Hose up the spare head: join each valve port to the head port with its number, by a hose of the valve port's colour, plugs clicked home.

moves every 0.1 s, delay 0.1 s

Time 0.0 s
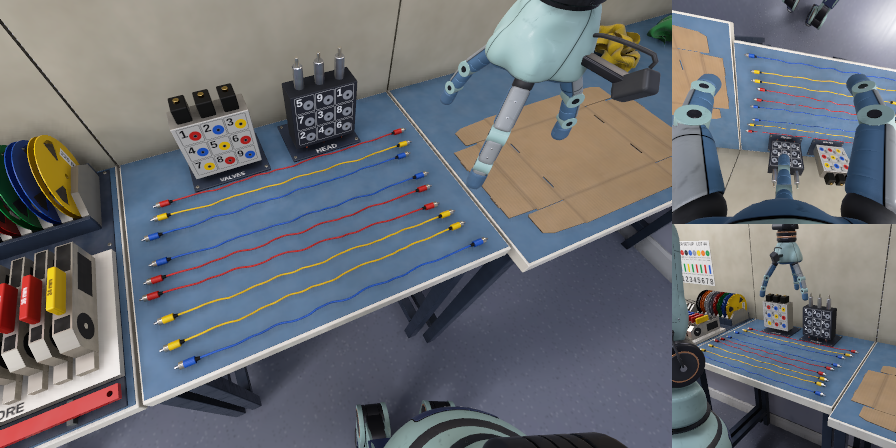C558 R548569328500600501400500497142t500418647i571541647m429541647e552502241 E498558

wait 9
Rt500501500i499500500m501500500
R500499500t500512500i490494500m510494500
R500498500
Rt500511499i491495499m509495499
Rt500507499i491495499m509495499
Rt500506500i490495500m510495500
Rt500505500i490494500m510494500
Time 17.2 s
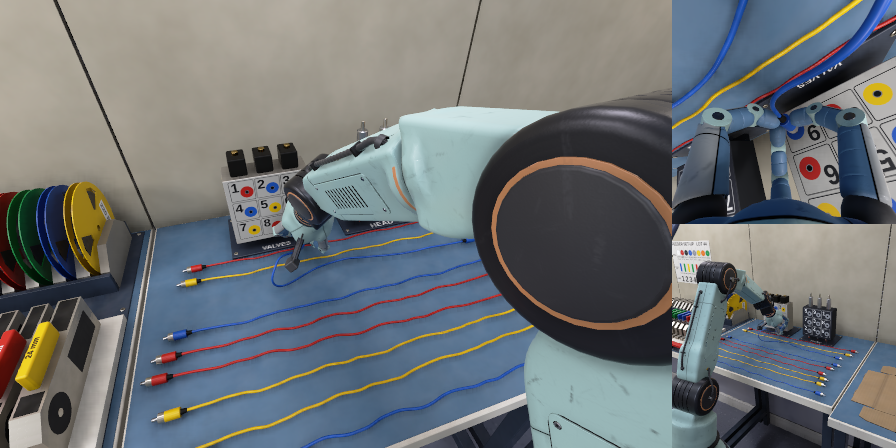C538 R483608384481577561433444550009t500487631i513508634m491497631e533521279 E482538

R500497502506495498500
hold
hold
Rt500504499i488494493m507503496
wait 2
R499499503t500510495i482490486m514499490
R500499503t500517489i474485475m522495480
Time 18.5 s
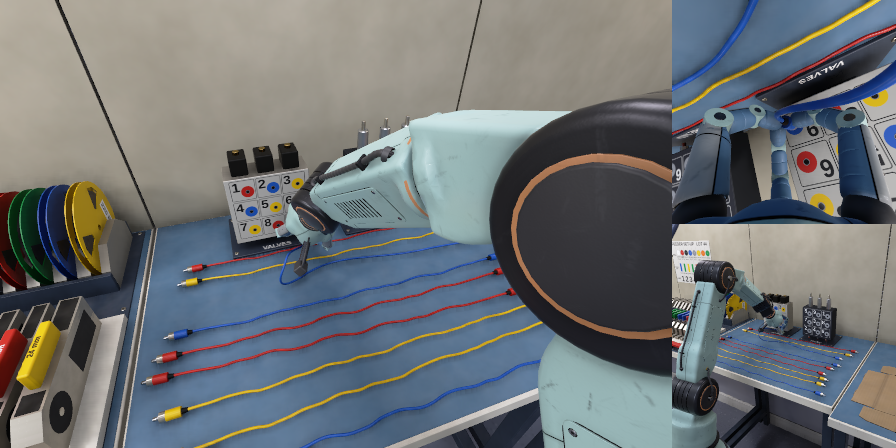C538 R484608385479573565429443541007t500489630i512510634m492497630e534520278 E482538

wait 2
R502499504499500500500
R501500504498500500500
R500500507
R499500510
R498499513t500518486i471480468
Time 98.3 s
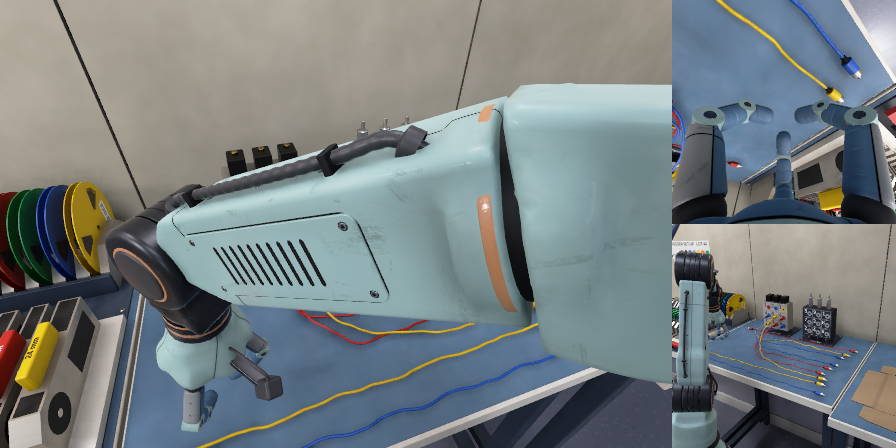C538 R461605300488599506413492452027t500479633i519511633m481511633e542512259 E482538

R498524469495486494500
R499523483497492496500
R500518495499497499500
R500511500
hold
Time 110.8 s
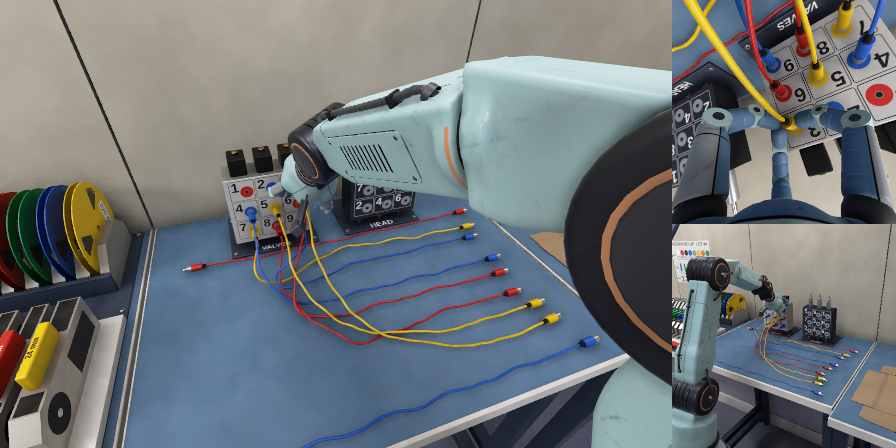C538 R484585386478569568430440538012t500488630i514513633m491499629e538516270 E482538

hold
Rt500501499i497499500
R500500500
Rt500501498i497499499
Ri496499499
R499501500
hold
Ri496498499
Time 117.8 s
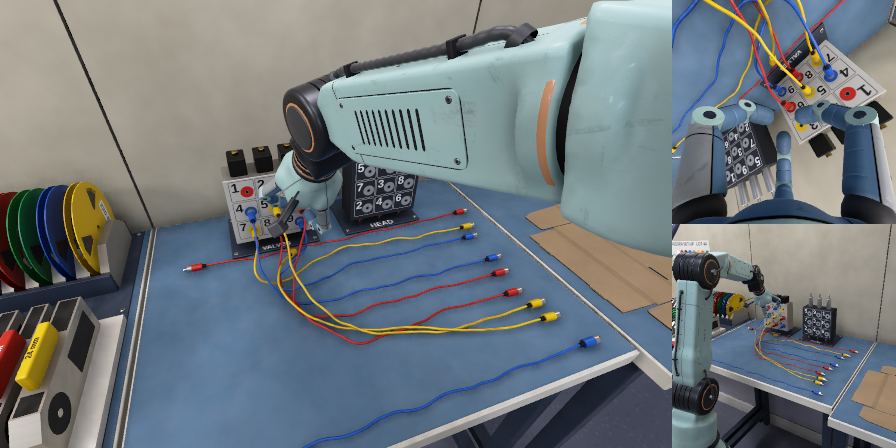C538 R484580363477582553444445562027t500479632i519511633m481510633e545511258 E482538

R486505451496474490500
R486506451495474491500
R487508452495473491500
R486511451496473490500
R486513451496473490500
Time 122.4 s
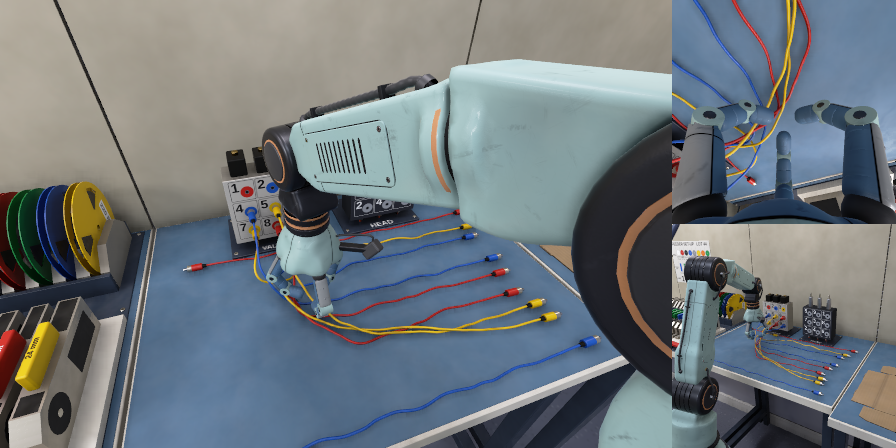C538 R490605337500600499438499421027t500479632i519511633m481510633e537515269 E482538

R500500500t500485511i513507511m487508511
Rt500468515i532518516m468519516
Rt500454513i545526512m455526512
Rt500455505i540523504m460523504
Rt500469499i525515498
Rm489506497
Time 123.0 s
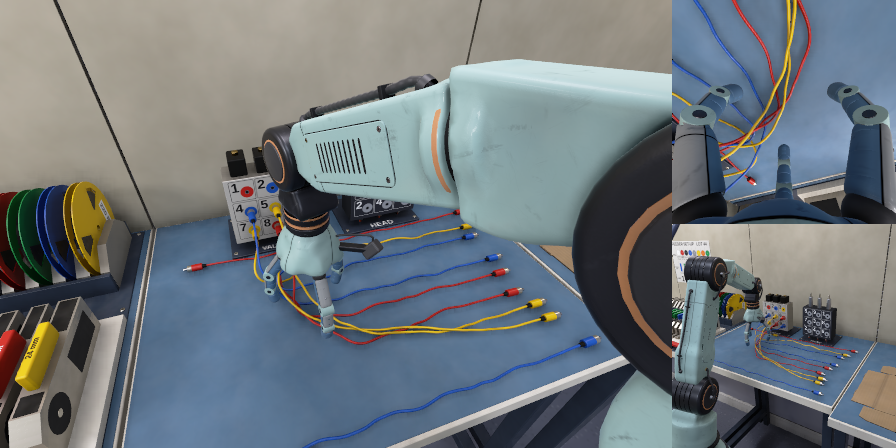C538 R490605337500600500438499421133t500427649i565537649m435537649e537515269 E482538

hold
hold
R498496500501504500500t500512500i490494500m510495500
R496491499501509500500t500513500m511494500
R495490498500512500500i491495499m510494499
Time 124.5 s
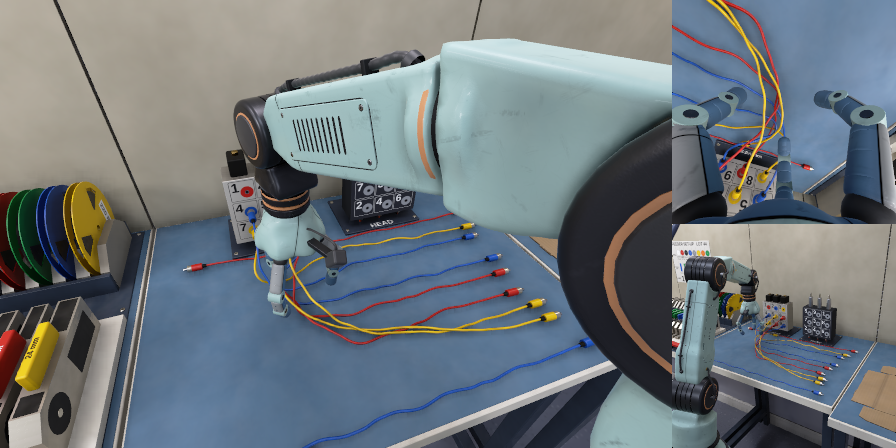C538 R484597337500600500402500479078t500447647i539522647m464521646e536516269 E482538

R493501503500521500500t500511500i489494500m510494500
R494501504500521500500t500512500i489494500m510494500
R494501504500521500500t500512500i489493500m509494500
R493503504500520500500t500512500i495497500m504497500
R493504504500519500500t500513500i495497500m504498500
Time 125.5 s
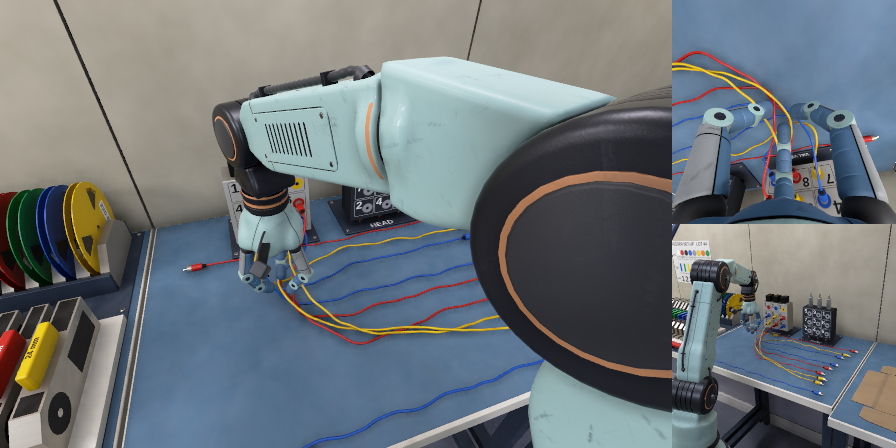C538 R477600341500600500414500552019t500478645i513508644m487507645e530519275 E482538

R493508505501510500500m495503502
R496505504501506500500
hold
hold
hold
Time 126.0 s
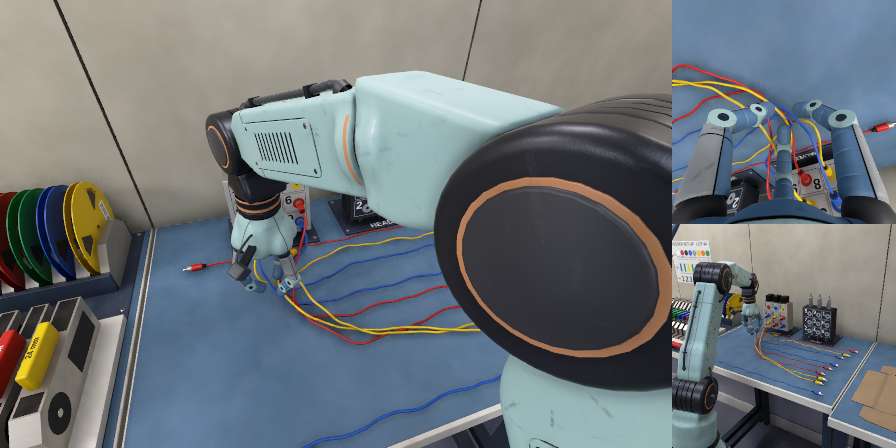C538 R474603344500600500424500565026t500479646i518510646m482510647e528521278 E482538

hold
R503504504500494500500
R506509509499489500500
R507511510499489500500
R506511508500491500500
R503511505501494500500
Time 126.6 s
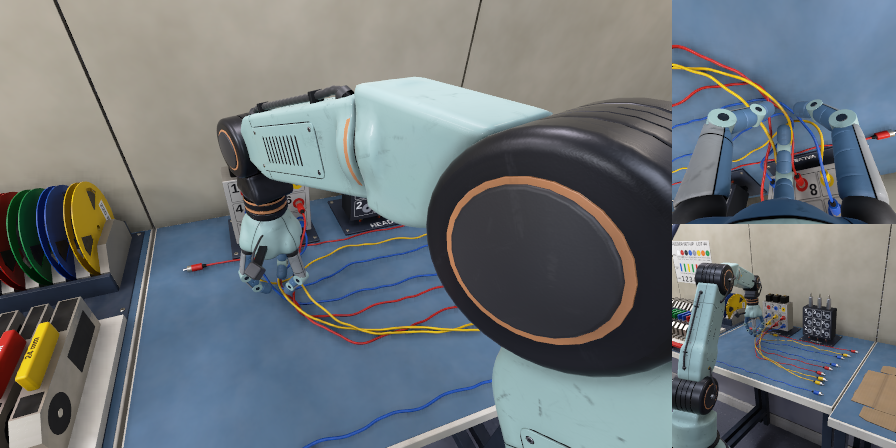C538 R476606347500600500416500555026t500479646i518510646m482510647e527522280 E482538

R502511502
R501510501
R500509500
hold
hold
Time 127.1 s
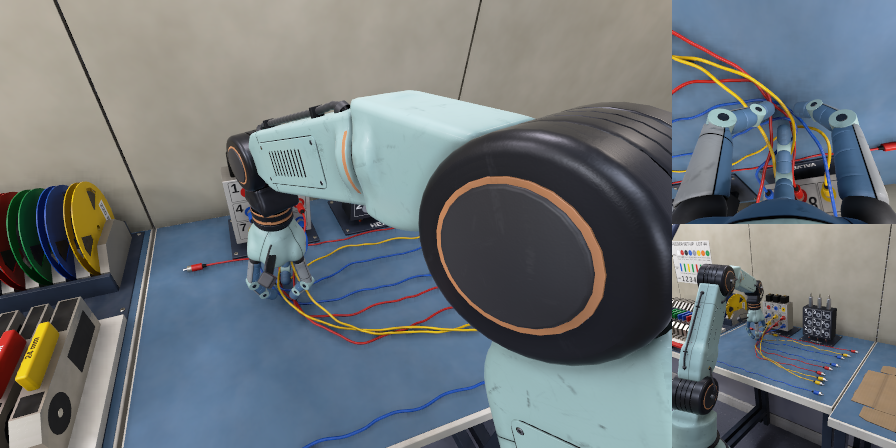C538 R477612348500600500414500550026t500479646i518510646m482510647e527523281 E482538

hold
Rt500504500i497498500m504498500
hold
Rt500504500i497498500m505497500
Rt500504500i496498500m505497500
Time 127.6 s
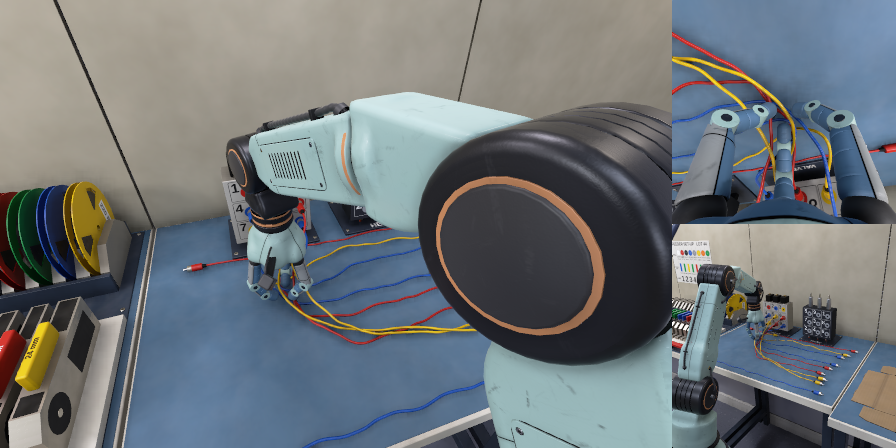C538 R477612348500600500414500550019t500483646i515509646m485509647e527523281 E482538

Rt500504500m505497500
Rt500504500i496498500m505497500
Rt500504500i496498500m505497499
Rt500504500i496498500m505497499
Rt500504500i496498500m505497500
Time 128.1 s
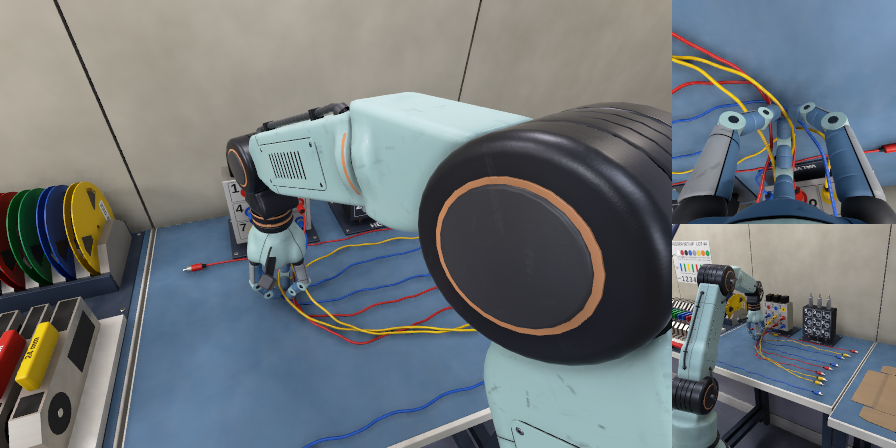C538 R477612348500600500414500550008t500488647i511507647m491505647e527523281 E482538

Rt500505500i496497500
Rt500505500i495497500m505497500
Rt500506499i494496499m507497499
Rt500507499i493496498m508496498
Rt500508499i496498498m505497498
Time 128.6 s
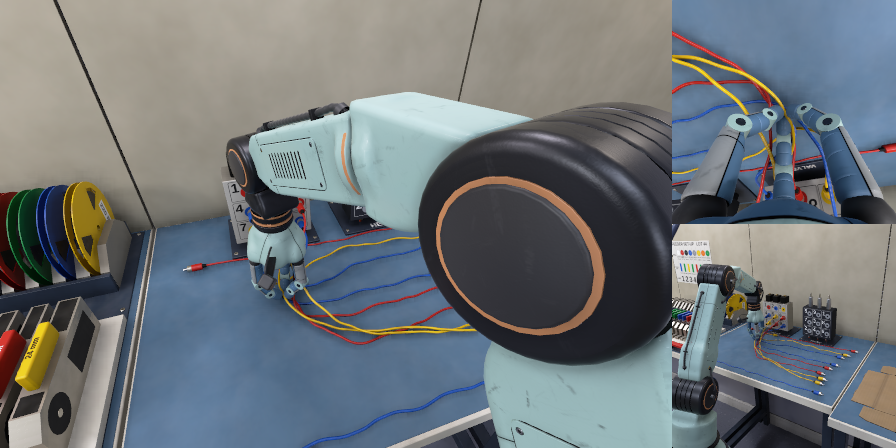C538 R477612348500600500414500550003t500491648i510506649m493503649e527523281 E482538

Rt500506497i491495495m509495495
Rt500512493i482490490m517491490
Rt500518489i475485484m524487483
Rt500520488i473485482m526486481
hold
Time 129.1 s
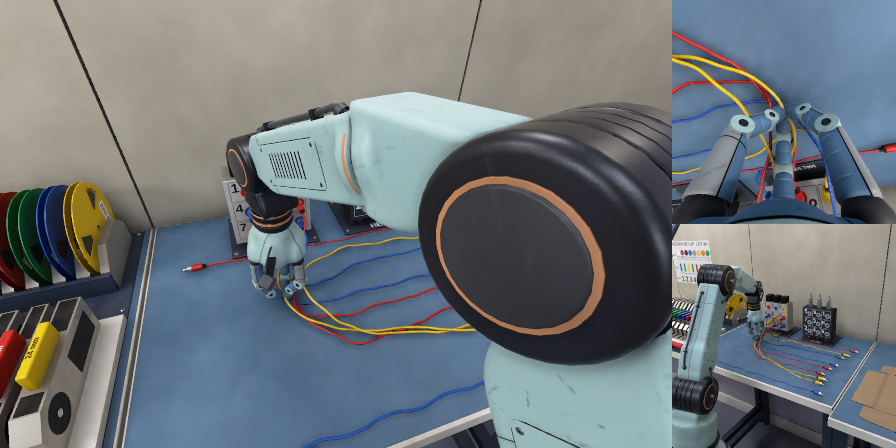C538 R477612348500600500414500550000t500493648i509504649m495502648e527523281 E482538

hold
R500497494
R500494487
R501492483
R501492483
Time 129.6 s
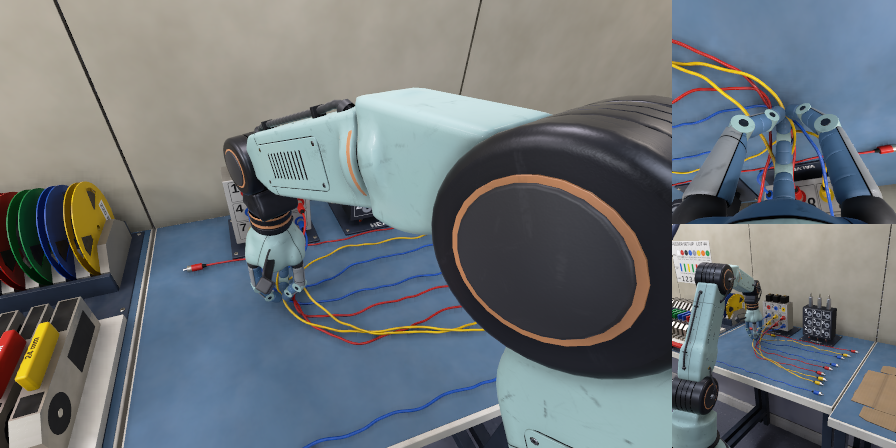C538 R477610343500600501414500550000t500493648i510505649m495503649e529521278 E482538

R500491484499499500500
R501490484499498500500
R501489484500496500500
R501487484500494500500
R502485484499492500500
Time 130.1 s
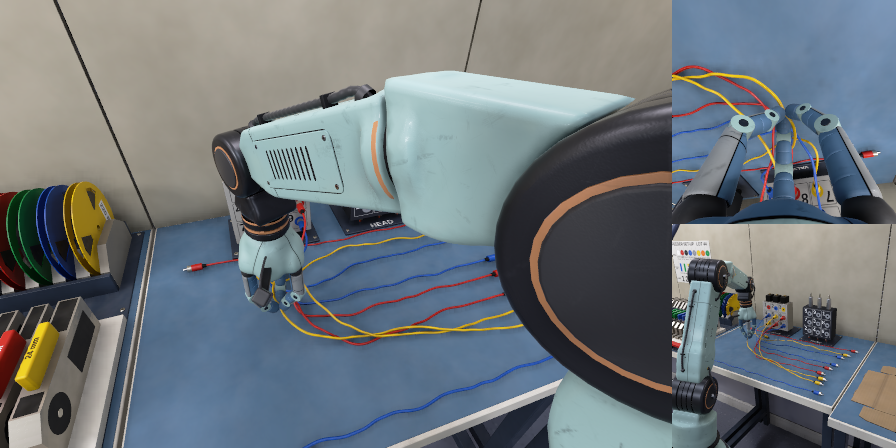C538 R477604334500600501411500545000t500493648i510505649m495503649e533517271 E482538

R502483485499490500500
R502482486500488500500
R503481486500486500500
R502480486499486500500
R502481486499487500500
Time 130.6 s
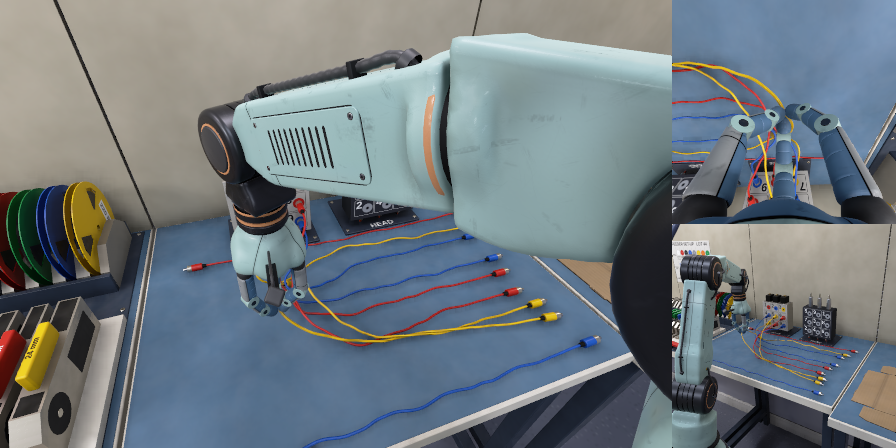C538 R479595327500600500403500526000t500493648i510505649m495502649e537514266 E482538

R502484489500488500500
R502487491500490500500
R501493495
R500498498
hold
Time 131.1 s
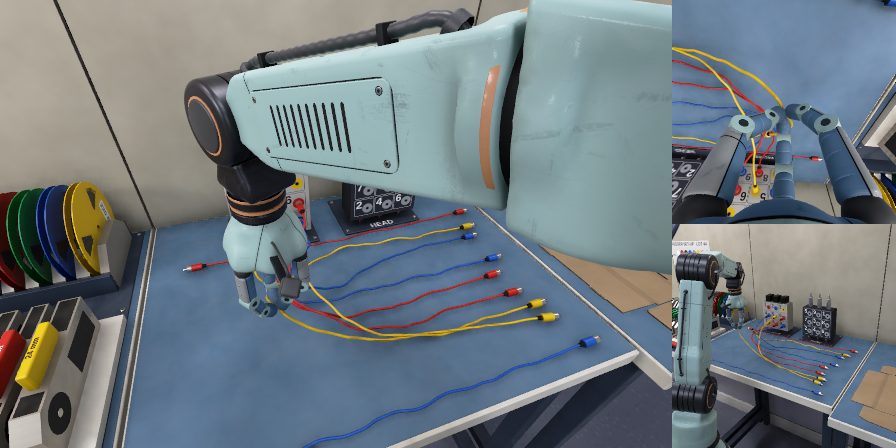C538 R479588322500600500400500509000t500493648i510505649m495502649e541513261 E482538

hold
hold
hold
hold
hold
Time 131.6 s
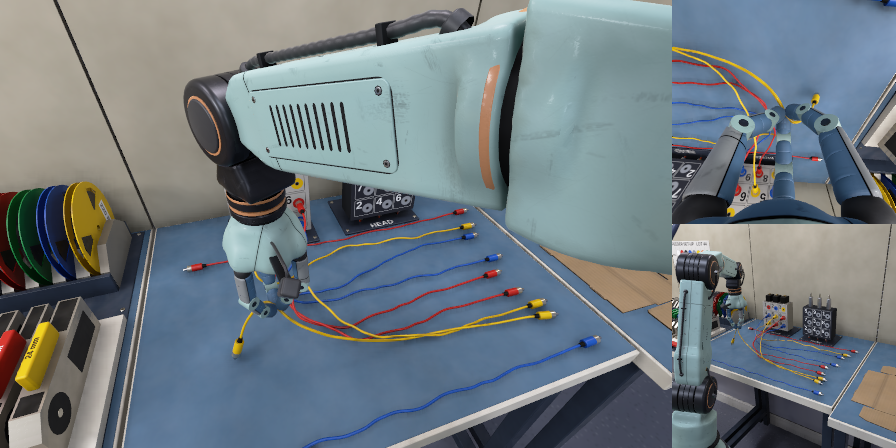C538 R479588322500600500400500509000t500493648i510505649m495502649e541513261 E482538

hold
R500500500500499500500
hold
R498500499500499500500
R492500497500493500500
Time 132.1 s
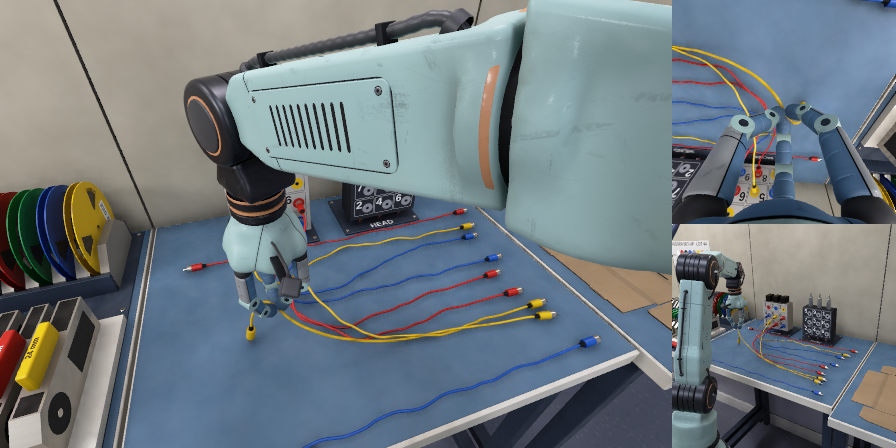C538 R479588322500600500400500508000t500493648i510505649m495502649e541513261 E482538

R486500494500487500500
R483500492500485500500
R482500492500485500500
R482500492500485501500
R484501492500485501500
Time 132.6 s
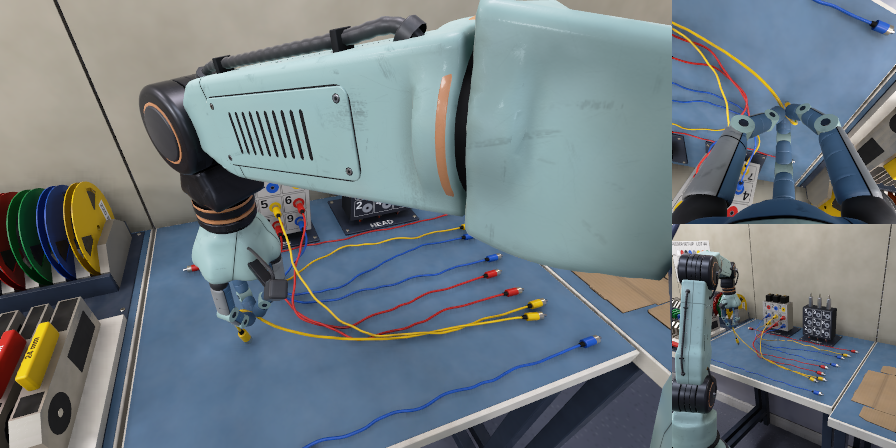C538 R471588319500600500401500484000t500493648i509505649m495502649e538513263 E482538

R490504494499485500500
R497507496499485500500
R506509499500488501500
R513510501500492501500
R516511502500493500500
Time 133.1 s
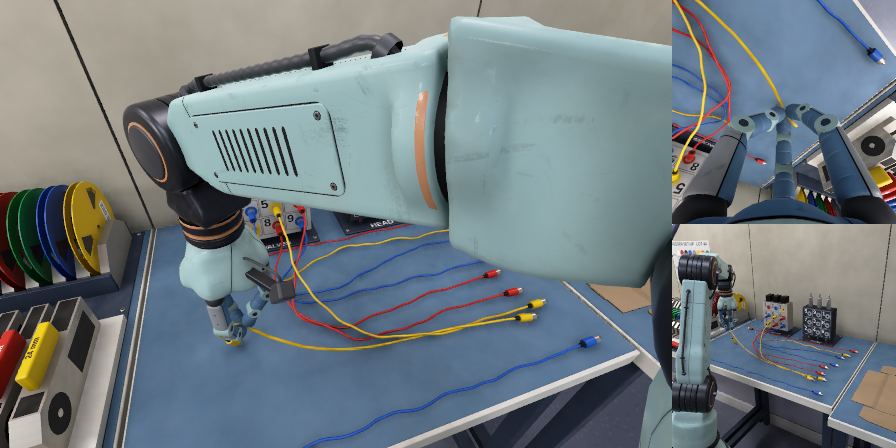C538 R469591316499600500409499459000t500493648i509505649m495502649e537514264 E482538

R516512503500493500500
R515512502500493500500
R515513502500494499500
R515514502500494499500
R515515502500495500500
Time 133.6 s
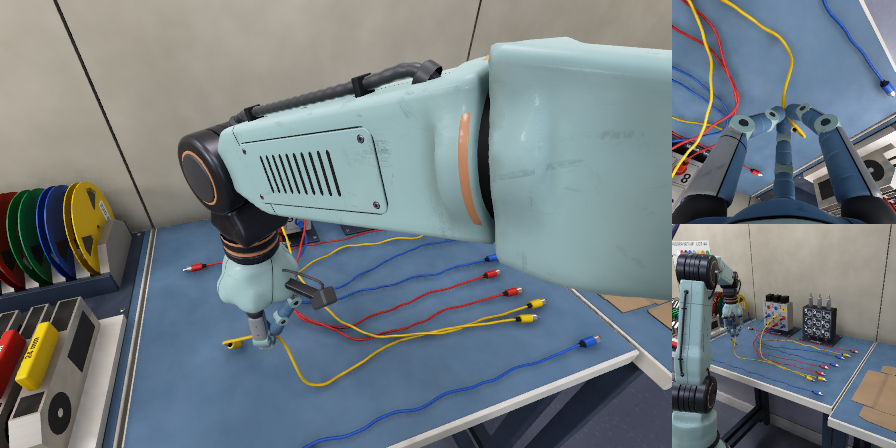C538 R478598318500600500415500448000t500493648i509505649m495502649e540513262 E482538

R514514502501495500500
R514515502501495500500
R513515501500496500500
R511515501500497500500
R510515501500497500500
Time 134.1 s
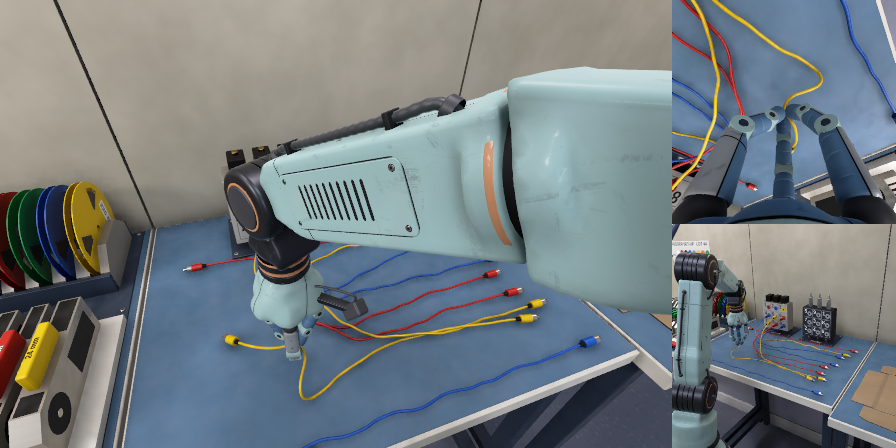C538 R486607319500600500420500440000t500493648i509505649m495502649e542512260 E482538

R510515501500497500500
R509514502500498500500
R508514502500498500500
R508513501500498499500
R507511501
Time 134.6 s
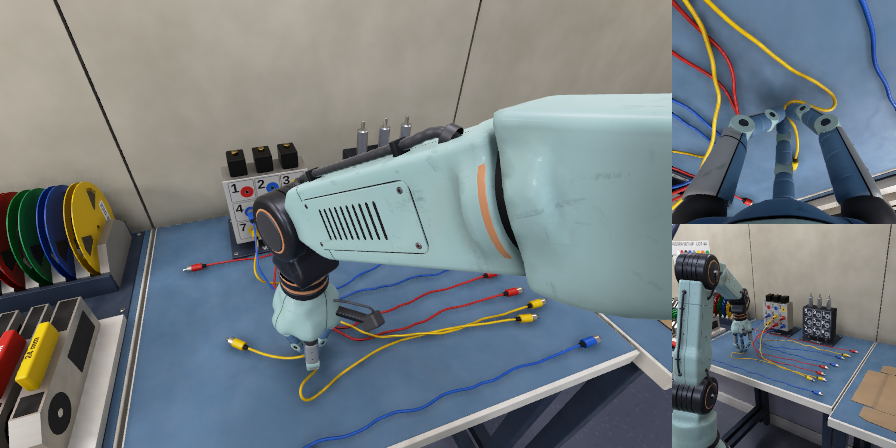C538 R490615319500600500423500437000t500493648i509505649m495502649e542512261 E482538

R504506500500499500500
hold
hold
Rt500519489m525486482
Rt500510493i483491488m515492488
Rt500495497i498499495m498502495
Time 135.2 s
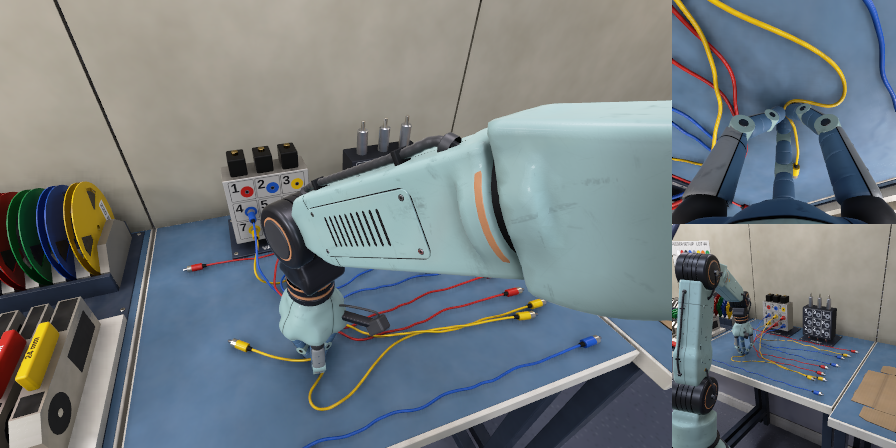C538 R492617319500600500423500436000t500493648i509505649m495502649e542512261 E482538

R500501500t500487499i508505498m488508498
Rt500485500i510506499m486510499
Rt500487501i511506500m486510501
Rt500495500i506504500m493504500
Rt500499500i502501500m498501500
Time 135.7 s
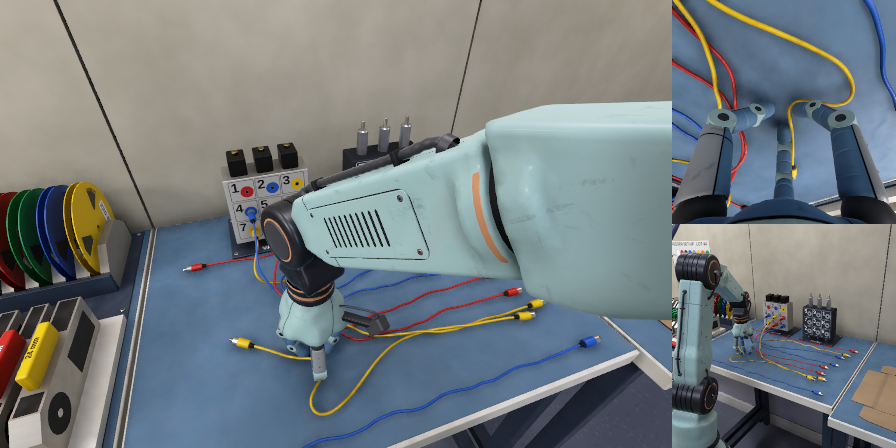C538 R492617319500600500423500436029t500477646i519511646m480512646e542513261 E482538

Rt500501500m501499500
hold
Rt500501500
hold
R500498500
R500491500
R500483500
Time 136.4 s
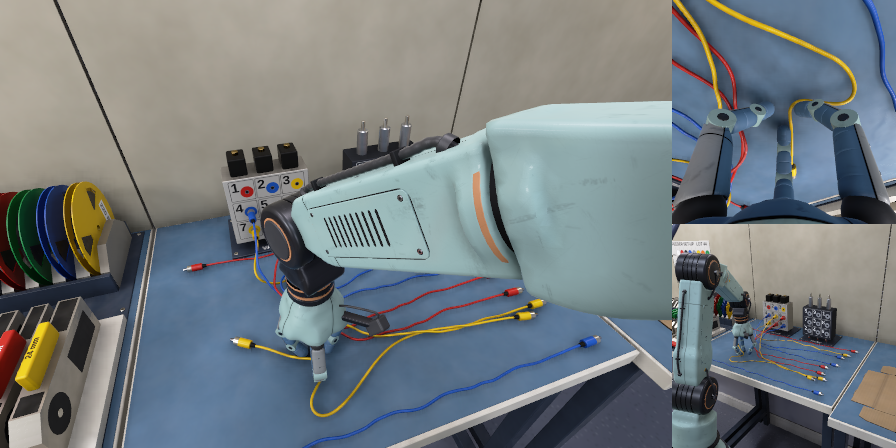C538 R492616319500600500423500436028t500479646i519511646m481511646e542512261 E482538

R499480500
R496480500
R488479500
R479479499
R470482498
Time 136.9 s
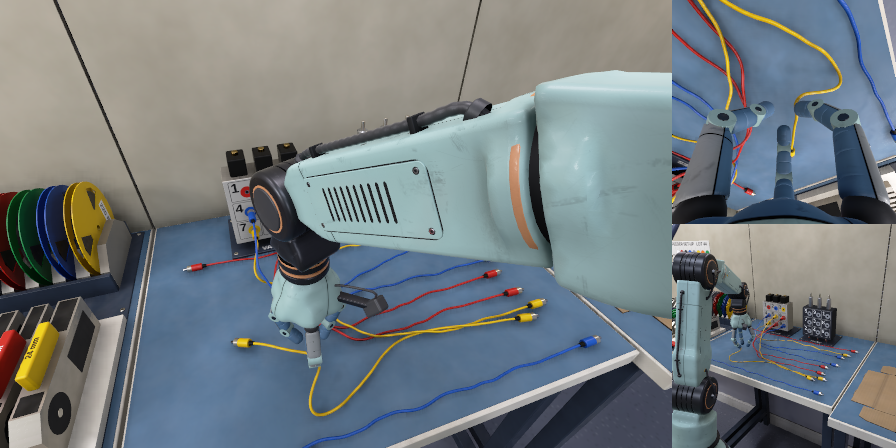C538 R489606319500600500423500436028t500479646i519511646m481511646e544512259 E482538

R466485498
R465486499
R468487499
R476490499
R484494499
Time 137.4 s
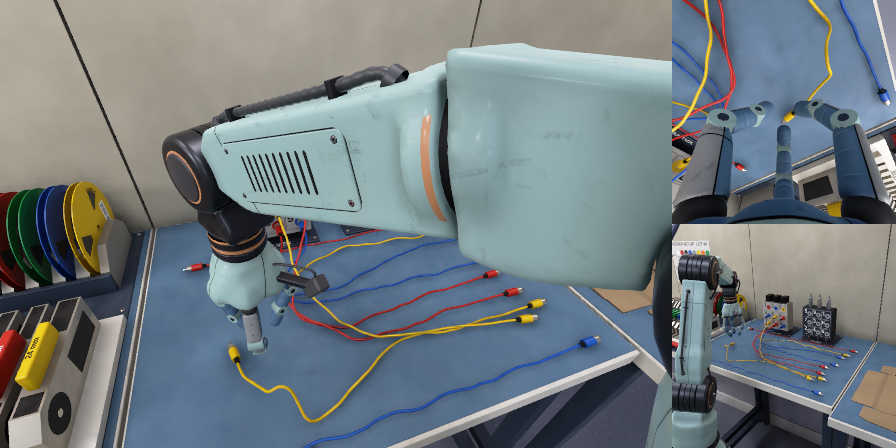C538 R470597318500600500423500436028t500479646i519511646m481511646e535514265 E482538

R492497499
hold
hold
hold
hold
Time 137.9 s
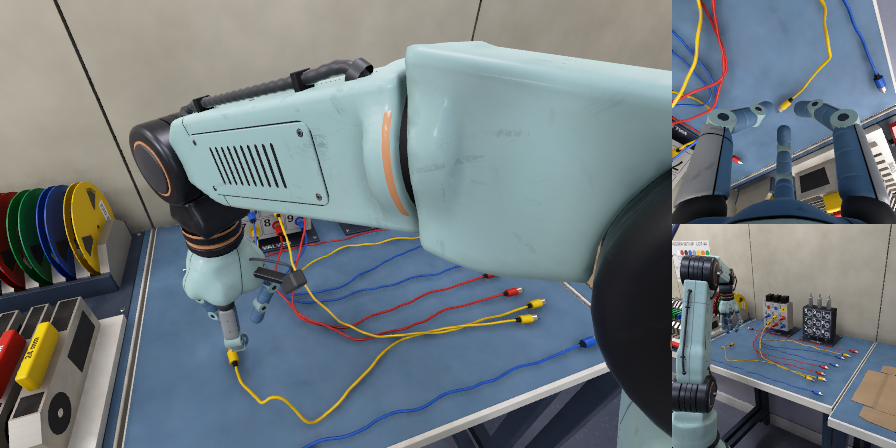C538 R467595318500600500423500436028t500479646i519511646m481511646e534515265 E482538

Rt500499501i500500501m500500501
Rt500490504i508505504m491505504
Rt500470506i526515506m474515506
Rt500456502i542524502m458524502
Rt500452497i543525497m457525497
Rt500468495i530517494m469518494
Rt500482495m484509495
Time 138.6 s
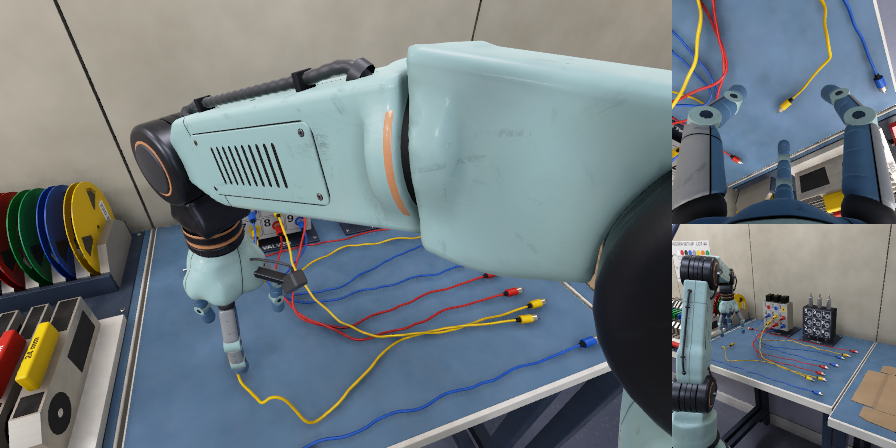C538 R467595318500600500423500436112t500436651i555532651m445532651e534515265 E482538

Rt500493498
Rt500497499
Rt500506501i494497500m506497500
Rt500515500i490494500m510494500
Rt500512500i490494500m510494500
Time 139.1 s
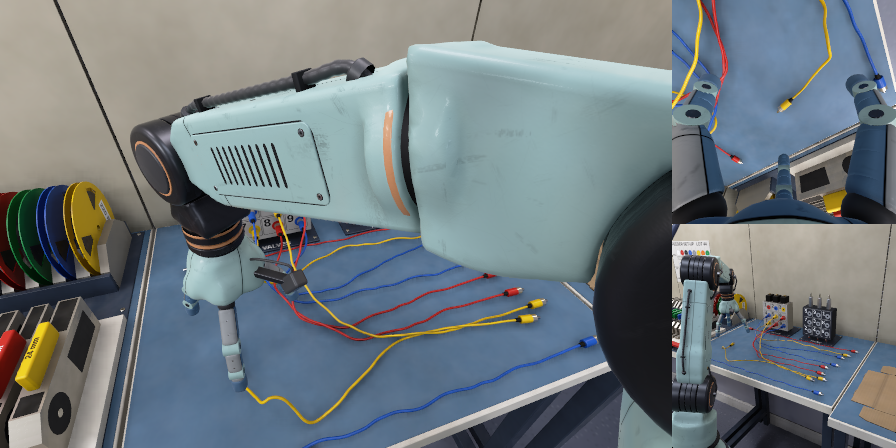C538 R467595318500600500423500436140t500422647i567539647m433539647e534515265 E482538

Rt500509499i491495500m509495500
Rt500505499i490495499m509495499
Rt500504500i490494500m509495500
Rt500505500i490494500m510495500
Rt500507500i489494500m511494500
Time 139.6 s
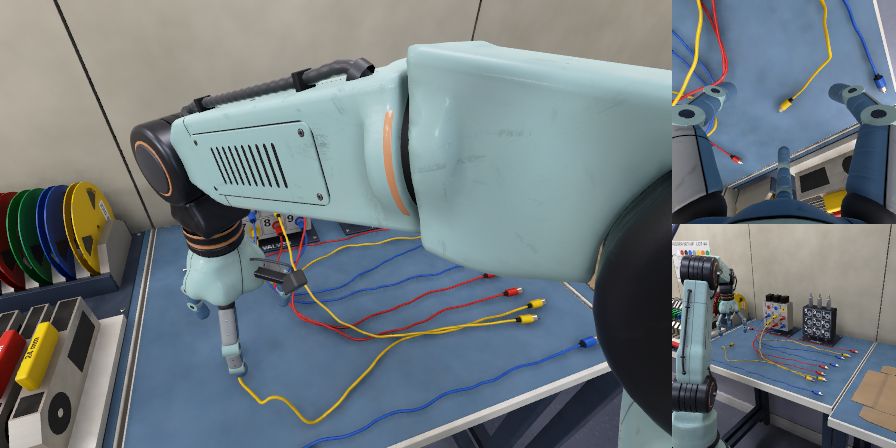C538 R467595318500600500423500436107t500435647i551530647m447530647e534515265 E482538

Rt500508500i490494500m510494500
Rt500508500i490494498m510494500
Rt500508500i490494494m510494495
Rt500508500i490494491m510494492
Rt500509500i489493488m511494488
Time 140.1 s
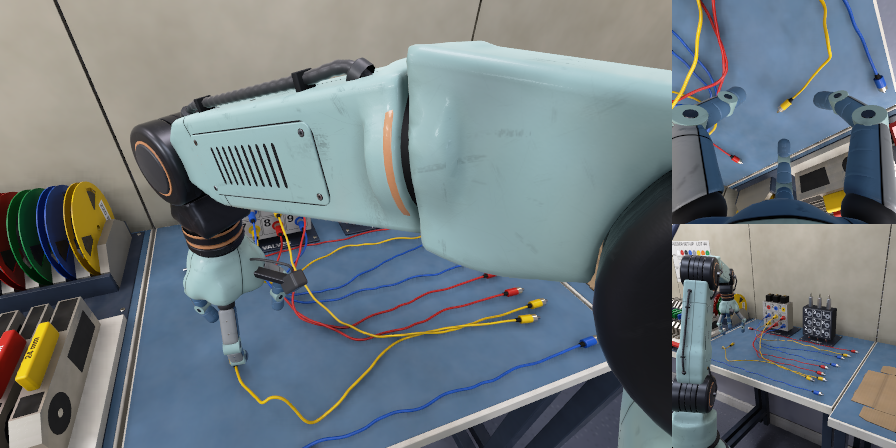C538 R467595318500600500423500436075t500447647i536521643m463521644e534515265 E482538

Rt500511496i490494491m510494490
Rt500512492i491495495m510494493
Rt500512489i491495498m509495497
Rt500512489i495497499m505497499
Rt500510493i496498500m505497500
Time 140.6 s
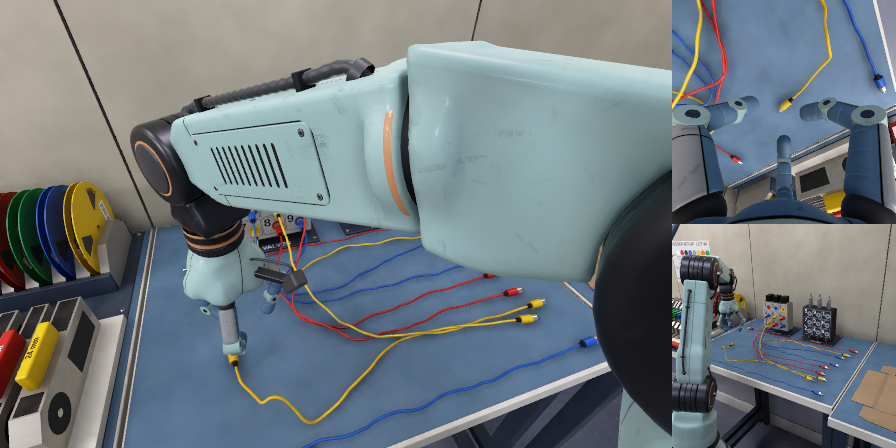C538 R467595318500600500423500436044t500463640i523513633m477513633e534515265 E482538

Rt500508497
Rt500506499
Rt500505500
Rt500504500
Rt500503500
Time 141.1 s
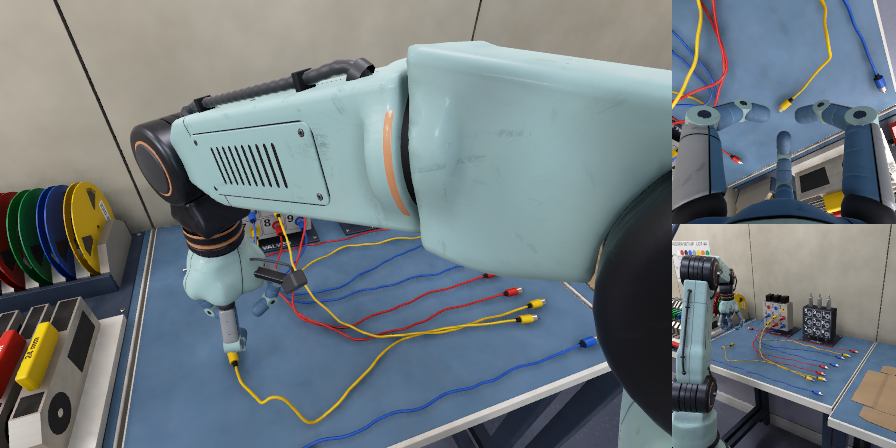C538 R467595318500600500423500436029t500476633i519511633m482511633e534515265 E482538

hold
hold
R499503500500507500500
R497505499501516500500
R496507498501522501500
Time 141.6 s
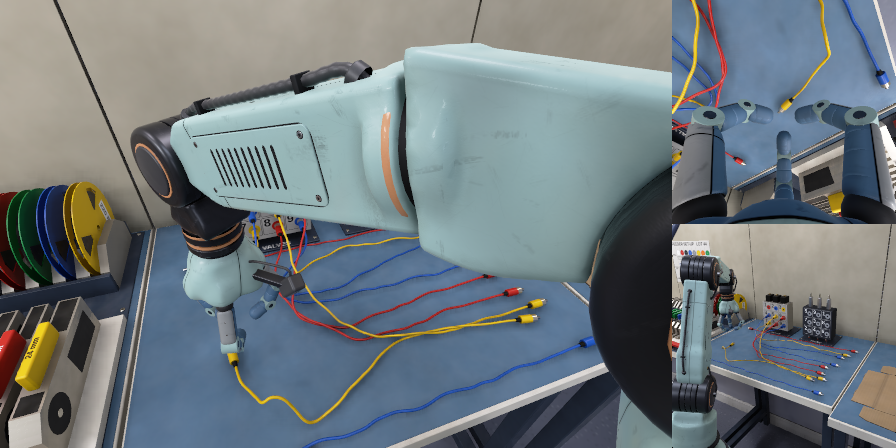C538 R467596318500600500418500442027t500478633i519511633m482511633e534515266 E482538

R495508497500526501500
R495509497500528501500
R495510497501528501500
R495509497501529501500
R495509497501529501500
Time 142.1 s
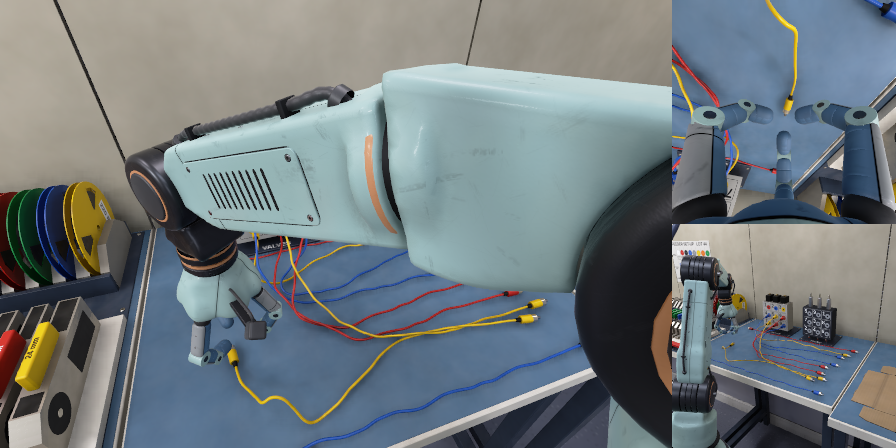C538 R464601317498600502401498489027t500478633i519511633m482511633e533515266 E482538

R495510498501528501500
R495510498500528501500
R494510497500529501500
R494511497501528501500
R495515497501527501500
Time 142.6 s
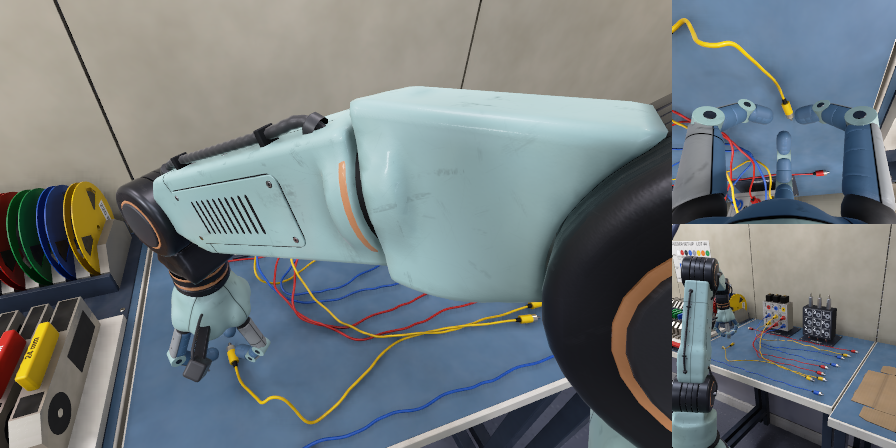C538 R461607315498600503410497543027t500478633i519511633m482511633e531516267 E482538

R496519498500526501500
R497520499500516501500
R499518499
R500510500500501500500
hold
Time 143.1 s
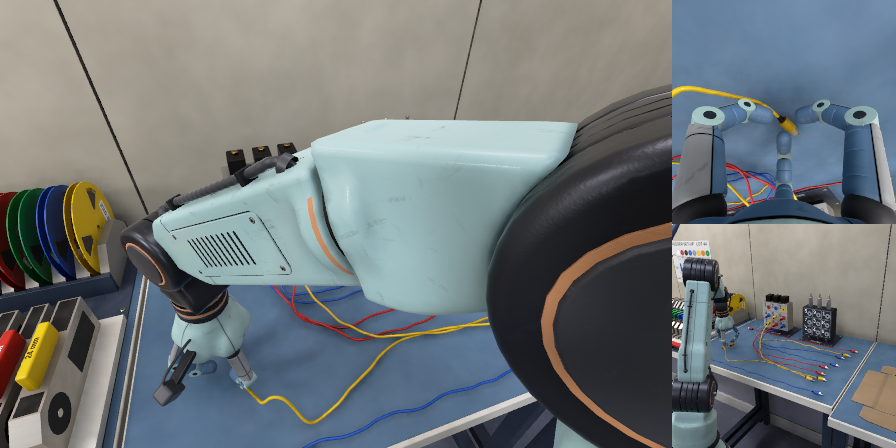C538 R460616314498600504427495568027t500478633i519511633m482511633e528517269 E482538

hold
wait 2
R502503507
R504506514500501500500
R504509513
R502509508
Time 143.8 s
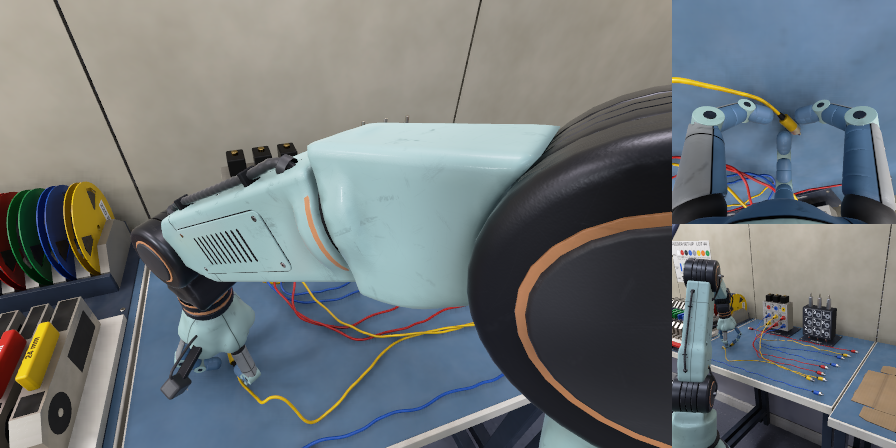C538 R460618318498600504427496568027t500478633i519511633m482511633e527518270 E482538

R501508504
R500508501
hold
hold
hold
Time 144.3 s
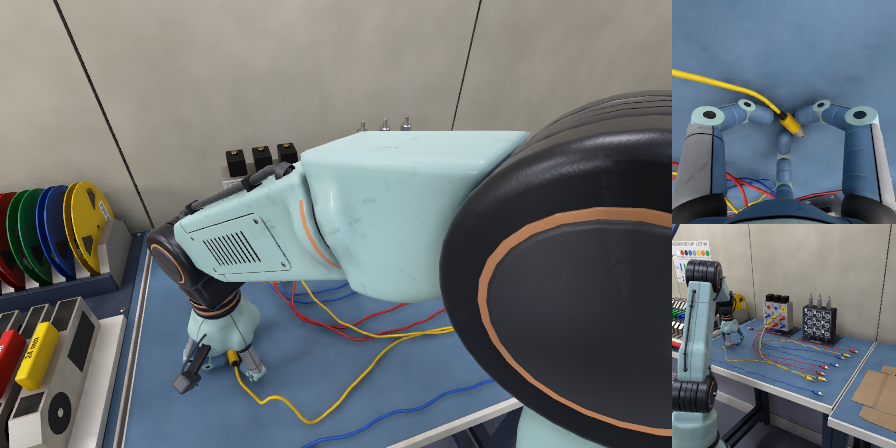C538 R461621320498600504427495569027t500479632i519511632m482511633e525519272 E482538

Rt500504501i496497500m505497500
hold
Ri496497500
Rt500503500i496497500m505497499
Rt500503500i500499500m505497500
Rt500504500m501500500
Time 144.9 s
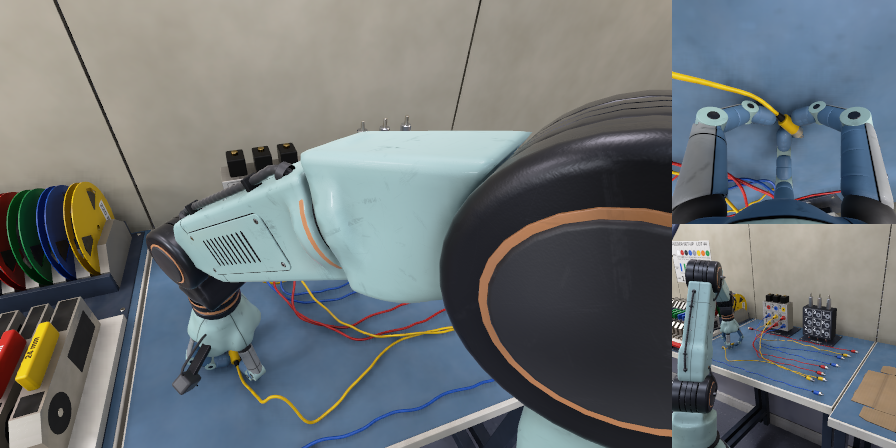C538 R461621320498600504427496569017t500482632i515508633m487507633e526519272 E482538

Rt500507496i488494493m511494492
Rt500514490i478488482m521489481
Rt500519484i471484472m527485471
Rt500518486m525488475
R500501500t500516489i472483474m523492479
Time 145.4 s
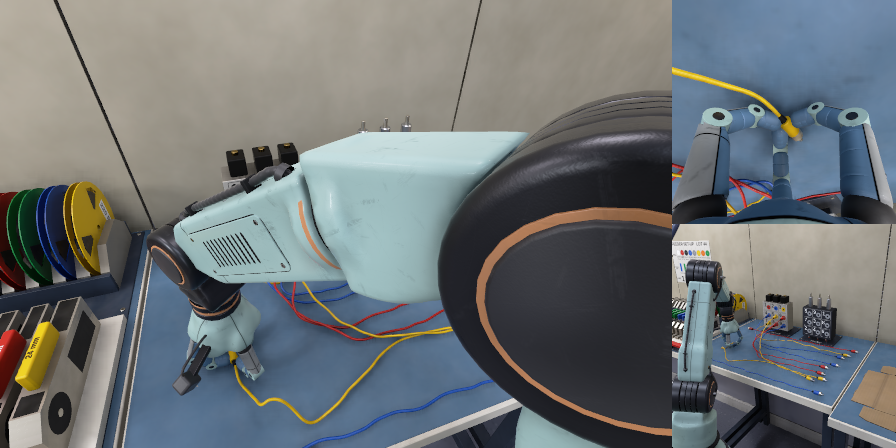C538 R461622320498600504427495569007t500489628i511510630m492498627e525519272 E482538

Rm524493479
Rt500515490i476482477m523494481
Ri475481476m524493480
Rt500517488i474481473m525493478
R500494501500501500500t500514491i477482478m522495482
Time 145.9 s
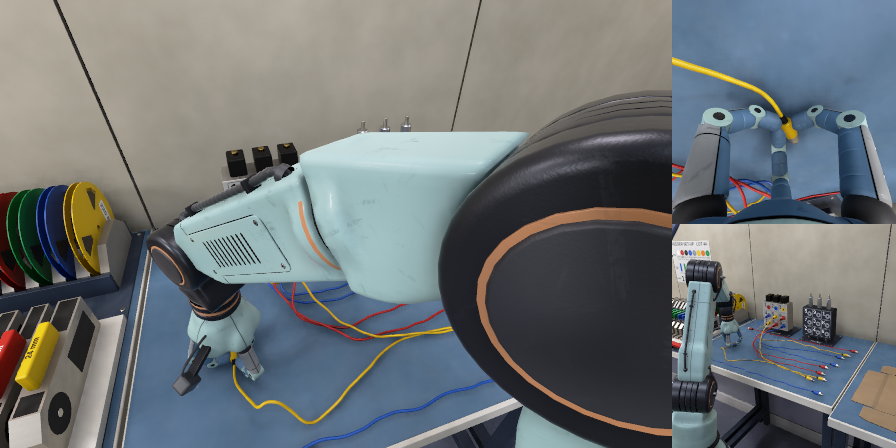C538 R461621320498600504427495569007t500489629i510510631m492497628e525519272 E482538

R500483501t500511493i481485483m518497487
R503472505502501501500t500507496i487485488m514500492
R507465514504501502500t500503499i491488492m510503496
R511462522505502502500t500502500i494489494m508504498
R513460529506503502500t500502499i494490494m507504498
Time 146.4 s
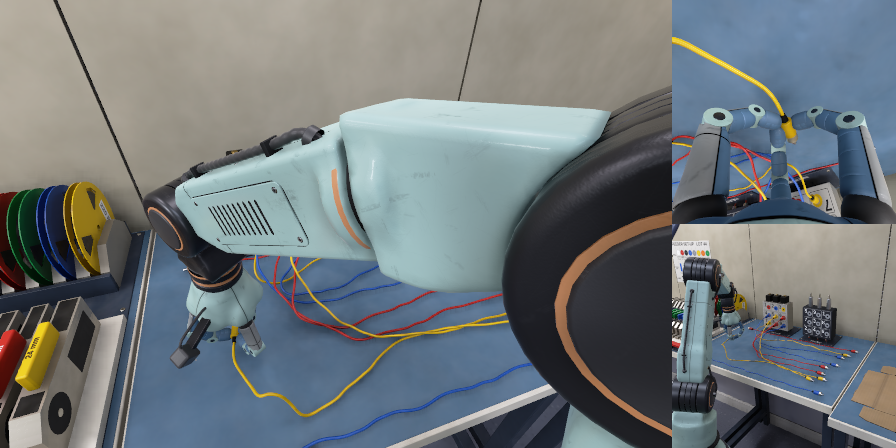C538 R463608324496600508429491570008t500488630i510511633m491497629e530517269 E482538

R515461532507504503500t500502499i493491494m507504498
R516462534507504503500i492492493
R517465536508504503500t500504498i490492493m508503497
R517470539509504504500
R519477543509505504500m508502497
